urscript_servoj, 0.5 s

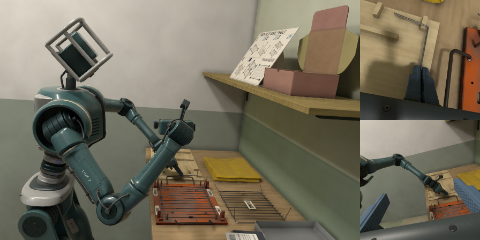R joints 39 28 3 108 -65 89 -34, 417 -148 442, -1 100 -9, 100 1 0, 110. L joints 75 60 -113 92 -150 33 77, 552 363 37, 63 4 -77, 4 -100 -1, 2. Torso joints 449. Base. Camera 285 -1214 691, 14 97 -21, 99 -13 9
servoj([0.6775, 0.4888, 0.0498, 1.8772, -1.1298, 1.5573, -0.5929]) # right
rq_move(0) # right
servoj([1.3080, 1.0435, -1.9658, 1.6084, -2.6197, 0.5780, 1.3382]) # left
rq_move(250) # left
set_torso([0.449])
set_base([0.000, 0.000, 0.0000])

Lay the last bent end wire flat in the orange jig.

servoj([1.4342, 1.0927, -2.0210, 1.6918, -2.5089, 0.5852, 1.2178]) # left
rq_move(255) # left
